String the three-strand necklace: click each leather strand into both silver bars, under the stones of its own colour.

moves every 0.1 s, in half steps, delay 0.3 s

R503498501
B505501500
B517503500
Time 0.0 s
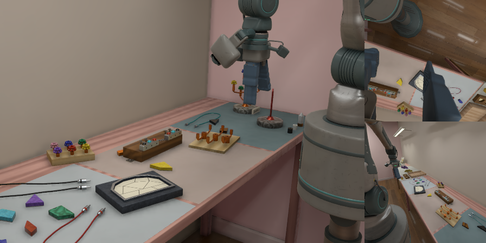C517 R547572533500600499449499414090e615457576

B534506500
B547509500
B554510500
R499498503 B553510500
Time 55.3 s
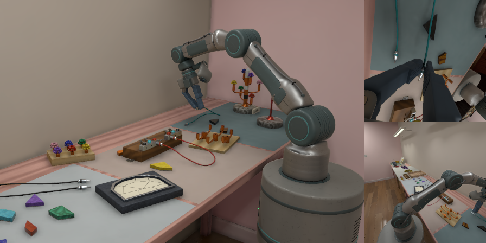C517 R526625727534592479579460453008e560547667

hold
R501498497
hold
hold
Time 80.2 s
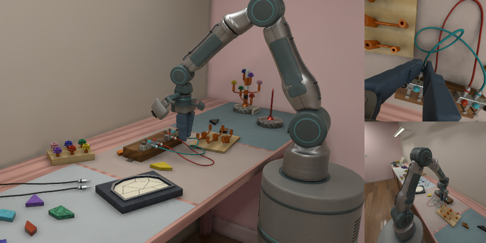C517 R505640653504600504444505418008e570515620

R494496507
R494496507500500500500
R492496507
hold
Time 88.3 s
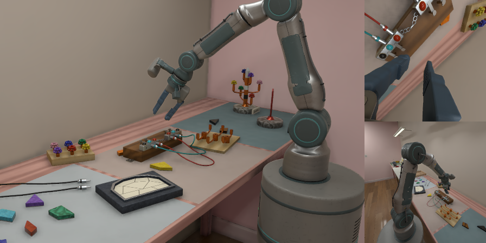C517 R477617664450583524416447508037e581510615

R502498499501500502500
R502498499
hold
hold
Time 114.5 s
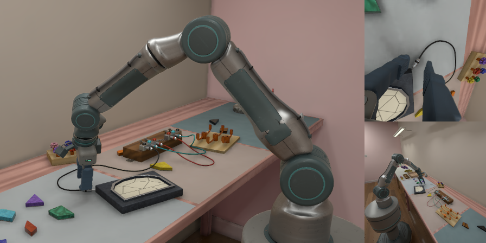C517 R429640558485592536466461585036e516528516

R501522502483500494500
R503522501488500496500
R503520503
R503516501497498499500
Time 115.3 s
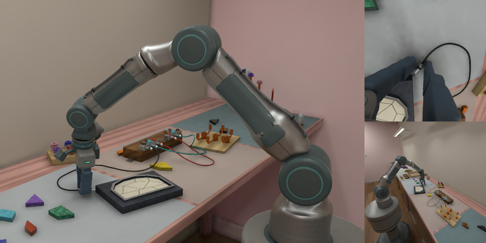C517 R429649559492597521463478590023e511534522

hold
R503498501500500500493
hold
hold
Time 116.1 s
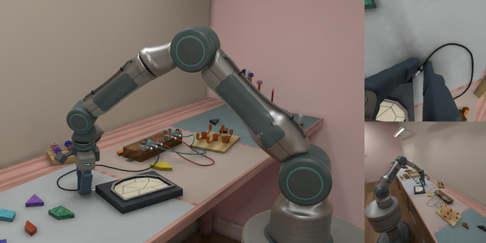C517 R429650559492597521463478590016e510535522

R501504502526500511497
R501506502523500510500
R501510504513500506500
R500508504505500502500
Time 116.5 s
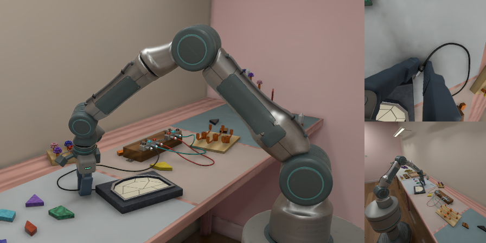C517 R428650559487594532465465587015e511533519

R500510504502500499497
hold
hold
R503508503500500500497
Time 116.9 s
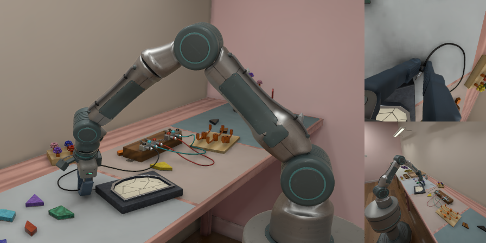C517 R428650559485592537465460585009e511533517

hold
hold
hold
R503492501
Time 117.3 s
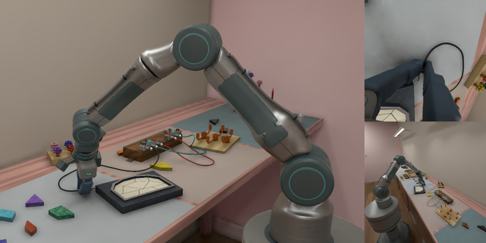C517 R428650559484591538465459584008e511533517

R503474501
R503448501
R504428500
R504408500
R503394501
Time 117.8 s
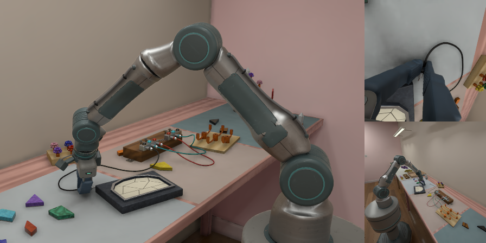C517 R428649559485591538465459585008e512532517

R503398501
R503420501
R501456502
R500482500
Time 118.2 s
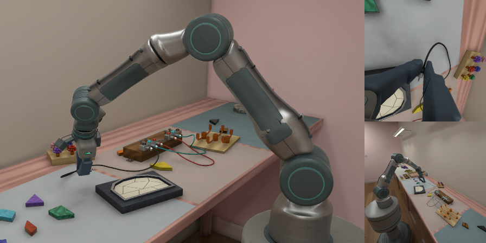C517 R428629559485591538465459585008e521524515

hold
hold
R504498500
R509486505501496502500
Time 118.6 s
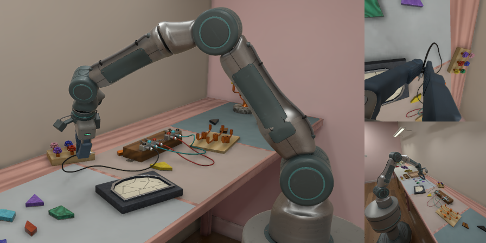C517 R428621559485591537465460585008e522523514

R513466512499490503500
R526442522498484505500
R538426530498476507500
R550416534500472506500
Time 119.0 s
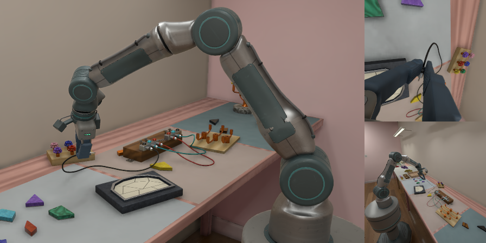C517 R429620560484591538464459584008e525522515

R562412538503468507500
R569412539505468507500
R579416542507468508500
R581420541511470506500
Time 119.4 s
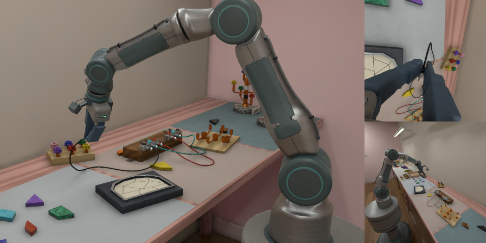C517 R436606566474590534452458577008e540513515

R585426542515470505500
R590430542518472502500
R594434542521472498500
R595436544522474496500
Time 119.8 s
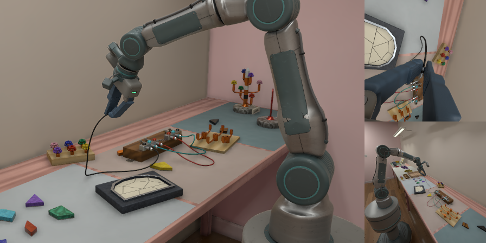C517 R452589574462587532439450562008e560507511

R597440545526474494500
R600444547527476492500
R600448547528478489500
R601452548526478485500
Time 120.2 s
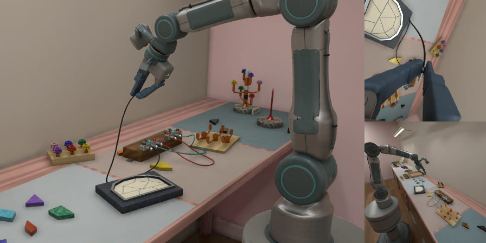C517 R471576582456582536429444541008e576505503

R602458552527478481500
R606460555527480476500
R604466558526482474500
R603470560525482471500
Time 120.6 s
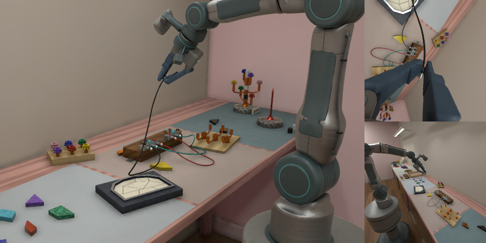C517 R491567592456578544419444518008e585505494

R601478565522482470500
R597488571519482467500
R594502579517482466500
R579518587514482464500
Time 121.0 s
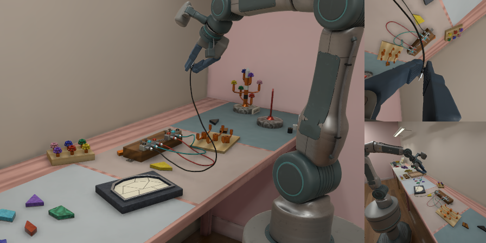C517 R512560604463577552409458497008e586505490

R565538593508480465500
R542558591504480466500
R521576586499478470500
R500588575496476474500
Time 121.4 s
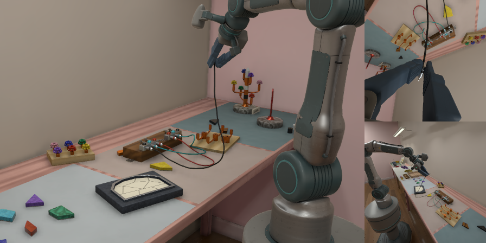C517 R529562619473578556404481481008e581504498

R483596567492474475500
R474602555490472476500
R469602547489472477500
R466602539485472478500
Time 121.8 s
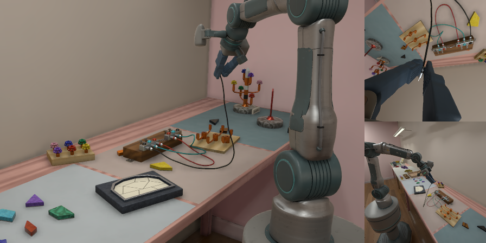C517 R533578637481584551406499466008e574506518

R463602536483472479500
R463602532481472479500
R466598528479472480500
R468596523477472481500
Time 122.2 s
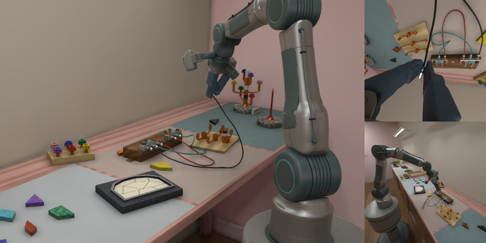C517 R526599647486591538416510447008e565513539

R468594521476472482500
R470590516476474484500
R475580514479478485500
R482564509483482490500
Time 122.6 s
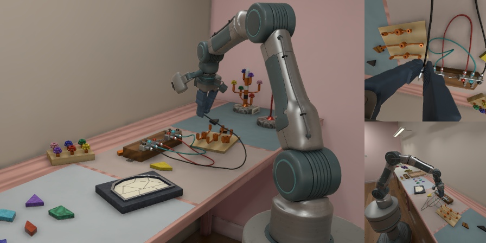C517 R519619653494597521429511430008e556526558

R485544506488486492500
R491526504494492496500
R492514501
R494508502500500500500
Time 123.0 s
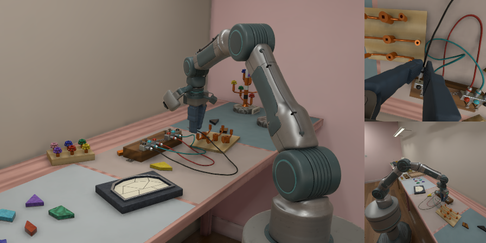C517 R515635656501600507442506419008e549539571

R493506503
R493504503
hold
R501498497
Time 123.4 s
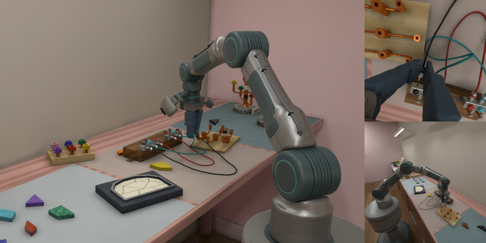C517 R513639657503600505444505418008e547542573

hold
hold
hold
hold
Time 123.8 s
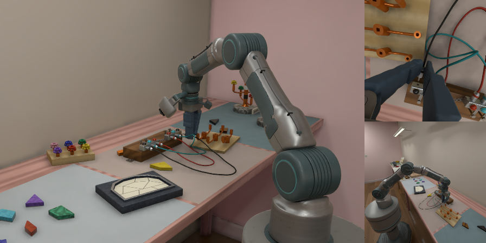C517 R512640658503600505443505418008e547542573

R499496496
hold
hold
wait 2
R500498496
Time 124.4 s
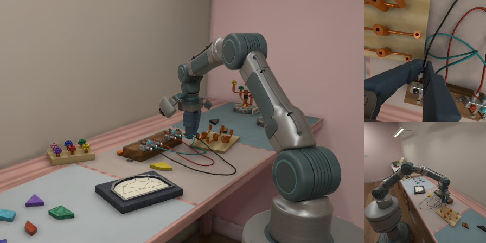C517 R512640658502600505443505418008e547542573

hold
hold
R501496497
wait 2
R494498502500498500500
R489498504500496500500
R487498505
R491496504500498500500
R493496503
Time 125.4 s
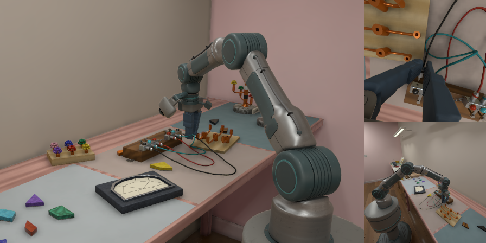C517 R511640658502600505444505417008e546543574

R493496503
R493498503
R493498503
R493498503
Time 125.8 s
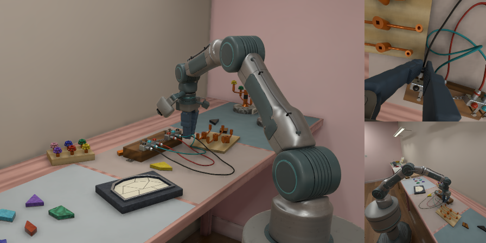C517 R509640659502600504445505416008e545545575

R491496504
R491496504
hold
hold
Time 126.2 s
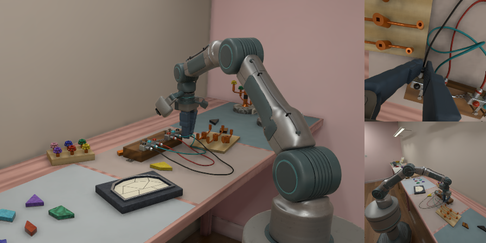C517 R508640660503600504445505417007e545547575

hold
R499498498503500501505
R503498497
R510504492500502500500
R518508486500506500500
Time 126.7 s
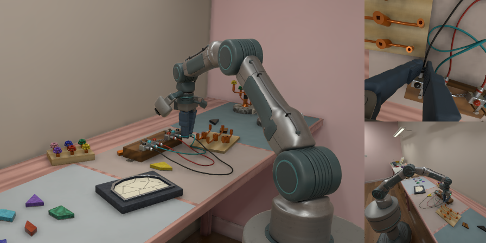C517 R508640660503600504445505417007e544547575

R516506487
R508500493500502500500
hold
R499498498
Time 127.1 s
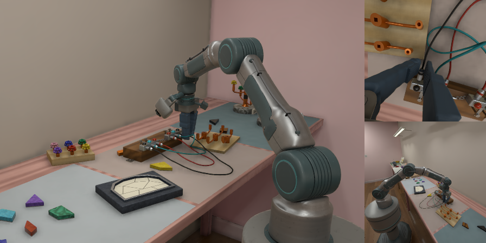C517 R510642659503600504443505418012e546545574

hold
R500496496500500500488
hold
R501496497
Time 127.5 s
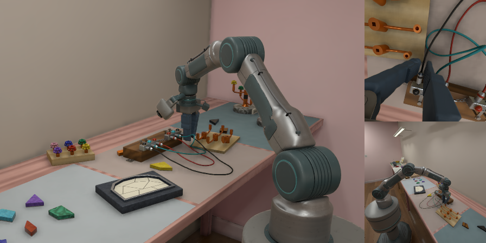C517 R510642659503600504443505418012e546545575

hold
hold
hold
R501494497499500498500
